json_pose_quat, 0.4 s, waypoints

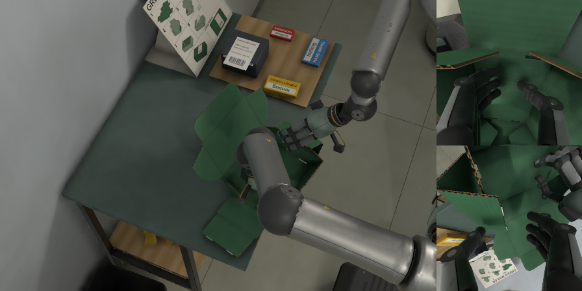R 514 -134 924, 68 17 -72, 21 89 40, 73, tips 0 -53 145, 23 39 147, 0 38 146, -23 39 146. L 547 14 823, -9 -11 -99, 97 -22 -7, 28, tips 0 24 145, 23 -23 147, 0 -22 147, -23 -22 147. Base. Camera 284 731 2371, 24 -45 -86, -92 -40 -5
{"right": {"position": [0.514, -0.134, 0.924], "rotation": [0.343, 0.173, 0.910, 0.156], "gripper": 0.073, "thumb": [0.000, -0.053, 0.145], "index": [0.023, 0.039, 0.147], "middle": [0.000, 0.038, 0.146], "ring": [-0.023, 0.039, 0.146]}, "left": {"position": [0.547, 0.014, 0.823], "rotation": [0.012, 0.777, 0.626, -0.071], "gripper": 0.028, "thumb": [0.000, 0.024, 0.145], "index": [0.023, -0.023, 0.147], "middle": [0.000, -0.022, 0.147], "ring": [-0.023, -0.022, 0.147]}, "base": [0.000, 0.000, 0.000]}

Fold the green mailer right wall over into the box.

{"right": {"position": [0.516, -0.123, 0.951], "rotation": [0.240, 0.147, 0.954, 0.105], "gripper": 0.065, "thumb": [0.000, -0.045, 0.145], "index": [0.023, 0.035, 0.147], "middle": [0.000, 0.035, 0.146], "ring": [-0.023, 0.035, 0.146]}, "left": {"position": [0.542, 0.022, 0.872], "rotation": [0.049, 0.774, 0.627, -0.073], "gripper": 0.058, "thumb": [0.000, 0.040, 0.145], "index": [0.023, -0.035, 0.147], "middle": [0.000, -0.035, 0.147], "ring": [-0.023, -0.034, 0.147]}}
